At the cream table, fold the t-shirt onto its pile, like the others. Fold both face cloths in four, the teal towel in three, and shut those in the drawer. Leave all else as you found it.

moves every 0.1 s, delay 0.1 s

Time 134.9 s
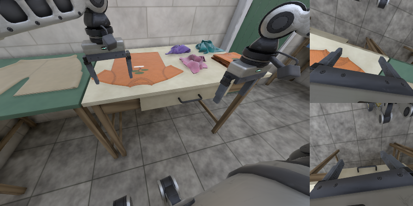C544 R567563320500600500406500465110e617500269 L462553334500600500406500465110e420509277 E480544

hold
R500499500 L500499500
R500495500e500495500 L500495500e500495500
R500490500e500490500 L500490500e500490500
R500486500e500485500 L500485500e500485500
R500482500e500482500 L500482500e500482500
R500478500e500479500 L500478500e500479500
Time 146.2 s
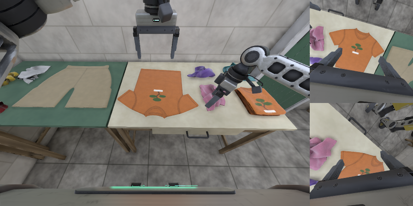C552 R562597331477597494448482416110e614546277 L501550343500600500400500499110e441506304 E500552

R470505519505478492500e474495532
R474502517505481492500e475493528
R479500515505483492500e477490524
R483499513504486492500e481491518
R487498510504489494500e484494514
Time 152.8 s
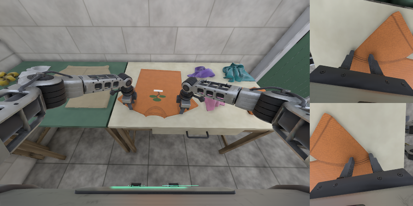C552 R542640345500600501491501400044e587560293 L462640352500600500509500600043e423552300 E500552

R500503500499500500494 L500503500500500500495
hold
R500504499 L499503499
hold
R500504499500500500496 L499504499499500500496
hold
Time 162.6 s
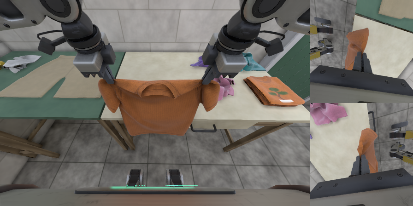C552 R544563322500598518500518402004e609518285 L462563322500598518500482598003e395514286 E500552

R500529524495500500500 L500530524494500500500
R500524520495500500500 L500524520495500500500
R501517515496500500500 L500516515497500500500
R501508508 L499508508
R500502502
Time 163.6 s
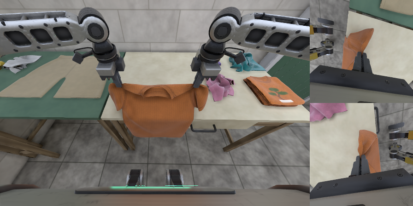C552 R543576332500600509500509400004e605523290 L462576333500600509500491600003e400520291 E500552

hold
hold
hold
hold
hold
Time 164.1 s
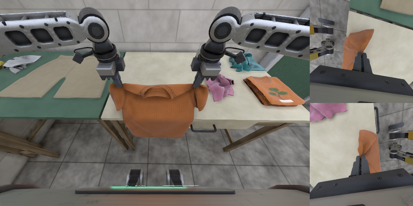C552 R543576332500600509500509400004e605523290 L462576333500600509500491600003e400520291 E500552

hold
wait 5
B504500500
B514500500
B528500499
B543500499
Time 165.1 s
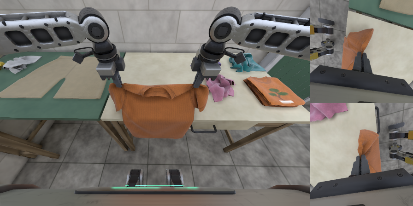C552 R543576332500600510500510400004e605523292 L462576333500600509500491600003e400520294 E500552

B553500499
B558500499
L500500500 B559500499
B556500499
B548500499
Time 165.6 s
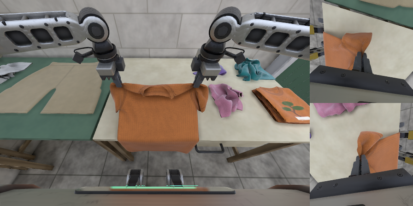C552 R544576332500600509500509400004e605523293 L462576333500600509500491600003e400520294 E500552

B536500499
B521500500
hold
hold
hold
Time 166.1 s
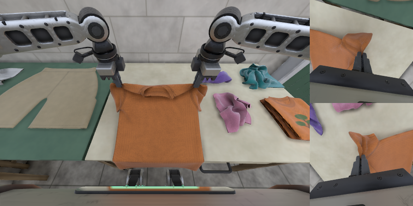C552 R544576332500600509500509400004e605523289 L462576332500600509500491600003e400520291 E500552

hold
hold
hold
hold
hold
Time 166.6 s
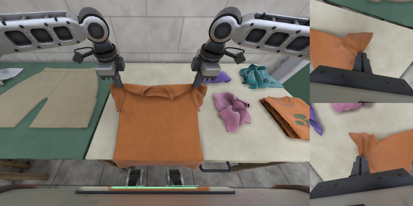C552 R543576332500600509500509400004e605523290 L462576333500600509500491600003e400520291 E500552

hold
hold
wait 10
R500504504 L500504504
R500509509499500500500 L500509509499500500500
R500514515498500500500 L500514514
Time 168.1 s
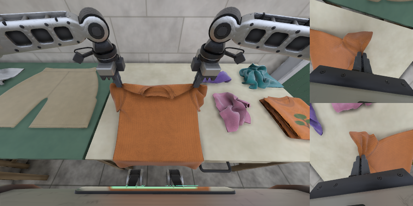C552 R543577334500600509500509400004e604524291 L462577334500600509500491600003e400521292 E500552

R500517519498500500500 L500517518498500500500
R500519519498500500500 L500519519498500500500
R500519519 L500519519
R498520518498499500500 L501519518499500501500
R496519518498499500500 L504519517498499500500
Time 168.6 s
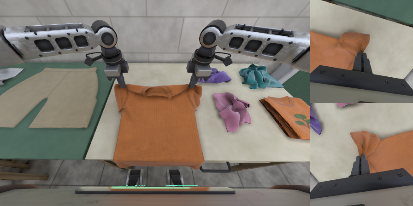C552 R543587343500600505500505400004e598529295 L462587343500600506500494600003e406526296 E500552

R493519517498500500500 L507519517498499500500
R490519517498500500500 L510519516498500500500
R488519516498500500500 L512519516498500500500
R487519516 L513520516498500500500
R488520516499500500500 L513520516
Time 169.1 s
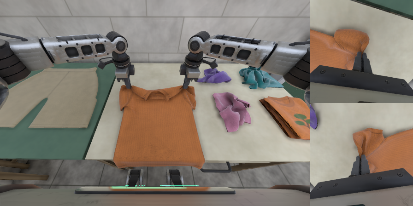C552 R538597352500600501500501400004e587534301 L467597352500600501500499600003e417532302 E500552

R488521516 L513520516
R488522516 L512522516500500500500e526510507
R488521516 L512521516
R491518517 L509517517
R496513518501500500500 L505513518501500500500
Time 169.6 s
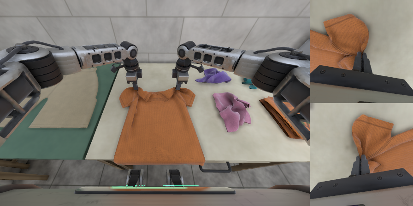C552 R532609361500600500501500400004e573541305 L474609361500600500500500600003e432538305 E500552

R504508520503500500500 L496509520503500500500
R511505522504500500500 L489505523504500500500
R516504523504500500500 L484503524505500500500
R517503523505500500500 L484503523506500500500
R517502522507500500500 L483502523506500500500
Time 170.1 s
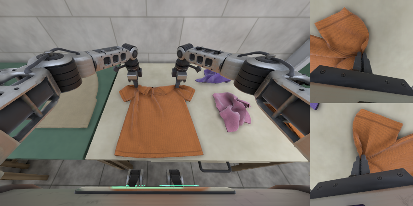C552 R536612372500600505501505400004e567543306 L469612372500600506500494600003e438542306 E500552

R516501521507500500500 L484501522507500500500
R514501518506500500500 L487501517506500501500
R509501513504500500500 L490501512504500501500
R505501506 L495501507502500500500
R502501502
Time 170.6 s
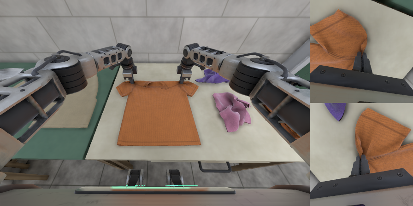C552 R543613382500599515500515401004e564544306 L462613381500599515500485599003e442543306 E500552

R501500500501500499500
R500500500
hold
hold
hold
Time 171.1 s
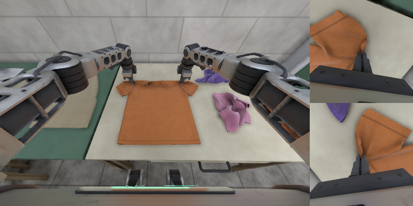C552 R543613382500599516501516401004e565544306 L462613381500599515500485599003e442543306 E500552

R500501500500501501515 L499500500501500500515
R500502500499501501533 L499500500501500500532
hold
R499500501500500500504 L502499501500500500505
R500497503502500500500 L501497503502500500500
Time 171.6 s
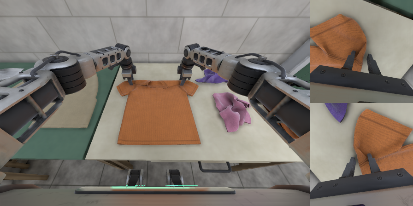C552 R543613382500599515499515401041e564544306 L462613382500599516500484599040e440543306 E500552

R500494505504500500504 L501495505504500500504
R501491508506500500500e511492500 L499491508506500500500
R500487510507500500500 L500487509506500500500
R501482508506500500500 L500482507506500500500
R500480505505500500500 L501480505505500500500e487486500
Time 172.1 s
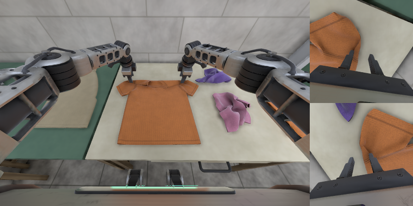C552 R543607386499597525500525403045e569540306 L462607385500597526500474597044e435540306 E500552

R501486502 L500487502
hold
hold
hold
R493499496499500500503 L506499496500500500503
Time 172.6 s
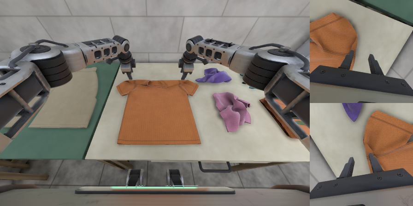C552 R543604386500596527499527404045e572538306 L462603386500596528500472596044e433537306 E500552

R486497491499500500508 L514497491499500500508
R480496485498499500500 L520496487498500500500
R478497481497499499504 L524497484497500499504
R477499480497500499500 L525500483496500499500
R478502481497500500500 L522503484497500500500
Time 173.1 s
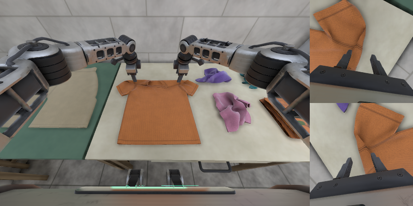C552 R533602378500597524500524403057e572537306 L472602379500597524500476597056e434535306 E500552

R482511482 L519511485498500500500
R484519483498500500500 L516519487498500500500
R488521487e497506499 L512521491
R491518491 L508517494
R496510495 L503510497
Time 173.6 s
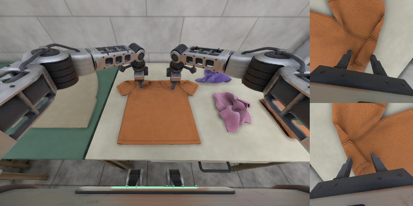C552 R526611370500598521500521402057e571540306 L480611373500598521500479598056e437539306 E500552

L501504499
hold
hold
R500500501 L500500501
R499501504 L500500504
R498501508501500500500 L500501507501500500500
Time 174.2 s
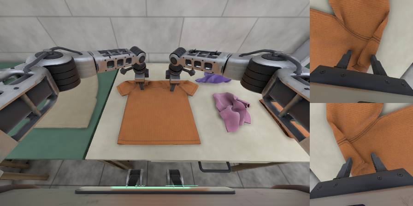C552 R525612370500598521500521402057e570541306 L480612374500598521500479598056e438540306 E500552

R499501513503500500500 L500501512502500500500
R499500517504499501500 L500500515504500500500
R500500518505499501500 L500499516505500500497
R501499518507500500500 L500499515506500500509
R501498519507500500500 L500498514507500500500
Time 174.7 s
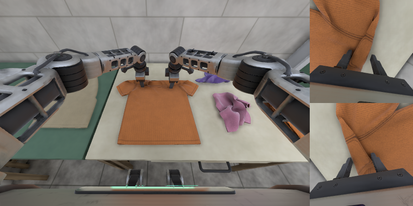C552 R525612379499596529501529404057e566542306 L480612381500596528500472596055e443542306 E500552

R501498519507500500500 L499498513507500500500
R501498518507500500500 L498497514507500500500
R501498518507500500500 L498497515508500500500e501497501
R502497519509500500500 L499497516509500500500
R501497518511500500500 L499497517510500500500
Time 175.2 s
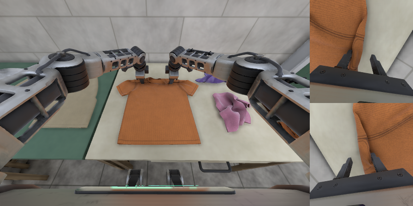C552 R525610389499591541501541409057e562543306 L480610389500591542500458591055e443541306 E500552

R502496518511500500500 L499497518511500500500
R502496518511501500500 L498497518511500500500
R501497518511500500500 L498497518511500500500
R501497518511500500500e496500500 L499497519511500500500
R502497519512500500500 L499496519512500500500
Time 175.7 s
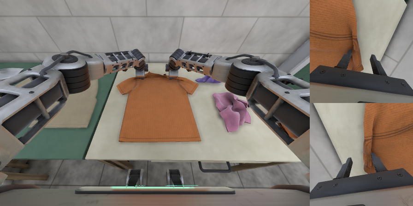C552 R526609399499581559500559419057e561544306 L479608399500581559500441581055e445543306 E500552

R502496518512500500500 L499497517511500500500
R502498514509500500500 L499498514509500500500
R501498510506500500500 L500498510507500500500
R500500505 L500499506
R500500502501500500500
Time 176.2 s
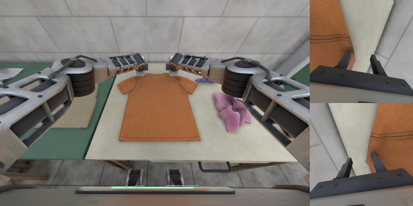C552 R527607405499571570500570429057e559546306 L478607405500571570500430571055e448545305 E500552

R500500500 L500500500
hold
hold
hold
hold
R500496497498502501500 L498496499499498498500
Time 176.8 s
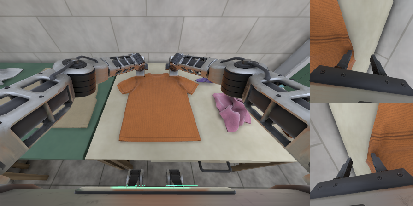C552 R527607405499571570500570429057e559546306 L478607405500571570500430571055e448545305 E500552

R500492492495505503495 L497492497497496497496
R500487486492508505500 L495488495495494495500
R499483482490509506494 L494486493493492493494
R499482479489509506500 L492485492492491493500
R497484478489509506500 L493486492492491493497
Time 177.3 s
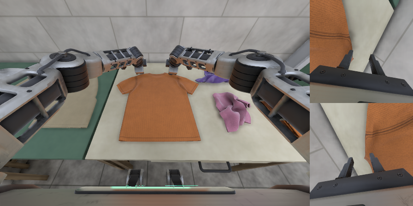C552 R527600398501581559484558420049e565539307 L475601402499578563484438577049e443540306 E500552

R498488476488510507500 L492489492493491493500
R498490476488510507496 L491491492493491493500
R498494474490511506500e509490500 L491495492493490493500
R496498473491512505500 L491498492493489493497
R494501471493514504500 L490500492494488493500
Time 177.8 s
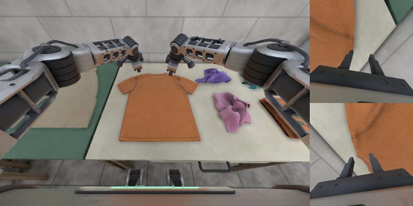C552 R525596384502591542462539416045e570535306 L471597398499585552462452579043e438537306 E500552

R491501468494515504500 L490501492495487494500
R489500466494515504500 L490500492495487494500
R486500465494515503497 L490500491495488494500
R483502463494515503500e499498501 L489501491495488494500
R481502462494515504500e498498501 L488502491494487494497e493496500
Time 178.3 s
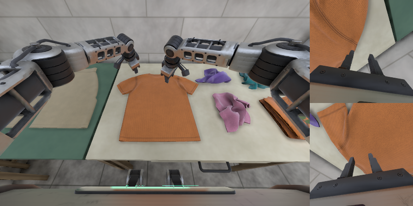C552 R518596365506595531438527427042e573534306 L465597393498590544439464571043e433536306 E500552

R480501461494515504500 L488501491494487494500
R478501460494515504500 L488501491495487495500
R476502458493515503500 L488503490495487495500
R474502459493515503497 L488503491495488494500
R473502459494515504500 L488502491494488494500
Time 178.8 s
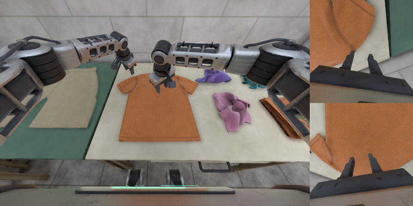C552 R506597343506598518418516445039e570535306 L459598388499594534421478557040e429535305 E500552

R473502459494515504500e486504502 L488503491494487494497
R473502460494515503500e484502502 L488503491495487494500
R472502460494515503500e484506501 L487503491495487494500
R472503461494515504500 L488503491495487494500
R472503462494515504497 L489504492495488494500
